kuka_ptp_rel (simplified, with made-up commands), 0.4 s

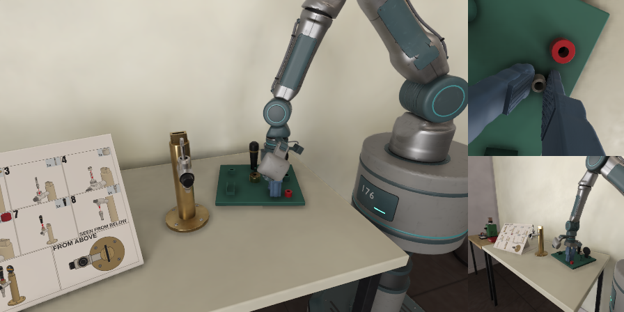R joints 19 35 125 19 20 -16, 450 -112 25, 4 10 -99, 34 93 11, 15. Torso joints 219. Base. Camera 823 519 497, -32 -84 -43, -93 36 -2

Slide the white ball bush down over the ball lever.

PTP_REL {A1 -2.18, A2 -7.24, A3 -4.67, A4 -5.78, A5 11.16, A6 6.82}
GRIP(11.5)
